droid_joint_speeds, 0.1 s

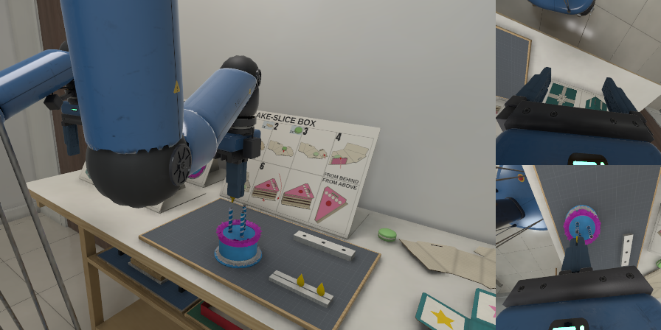R joints -7 -3 113 0 -110 109, 405 -178 164, 0 0 -100, 98 -22 0, 1. L joints -1 -5 119 0 -114 1, 392 211 187, 0 0 -100, 0 100 0, 94. Torso joints 816. Base. Camera -149 -434 413, 88 37 -30, 40 -92 4

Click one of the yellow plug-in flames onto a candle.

[-0.03, -0.02, -0.08, 0.00, 0.10, 0.03, 0.98, 0.00, 0.00, 0.00, 0.00, 0.00, 0.00, 0.00, 0.000, 0.000, 0.000, 0.00]
